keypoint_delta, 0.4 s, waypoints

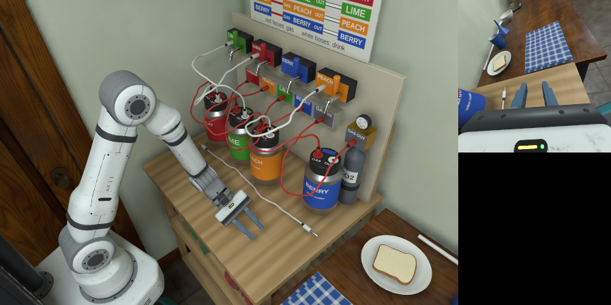R 1 847 573, 65 59 -49, -74 33 -58, 30. Base. Camera 966, -6 67 74, 100 9 0

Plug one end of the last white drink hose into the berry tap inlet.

R613573573504505516514489499 B500500500
